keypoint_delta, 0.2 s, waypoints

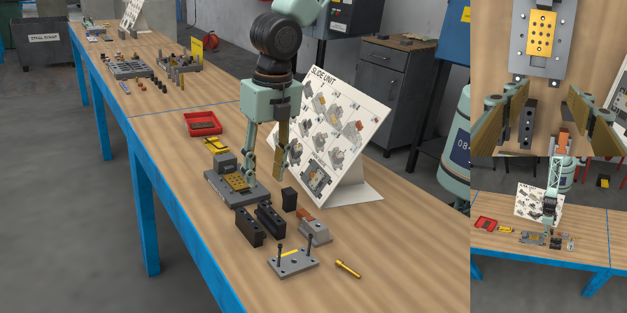R 81 486 819, -2 100 1, 90 1 44, 67. Camera 580, 1 47 88, 100 -1 0

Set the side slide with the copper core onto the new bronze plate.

R541494453503501499503499498
